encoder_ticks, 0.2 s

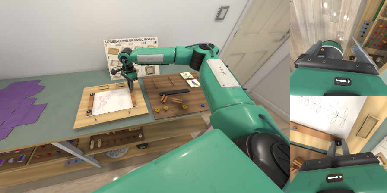R joints 98 31 -100 88 -83 84 125, 643 -142 56, 0 0 -100, 93 36 0, 20. L joints 98 130 -93 128 -91 95 -103, 200 603 44, 0 -1 -100, 98 -19 0, 110. Torso joints 494. Base. Head -23 46. Camera 127 -30 486, 64 -28 -72, -39 -92 0
3160,2401,913,3051,1102,3009,3470,20,3159,3528,989,3501,1007,3130,873,110,494,0,0,2048,1785,2568

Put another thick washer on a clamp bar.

3160,2399,912,3052,1101,3010,3472,0,3159,3528,989,3501,1007,3130,873,110,494,0,0,2048,1785,2568
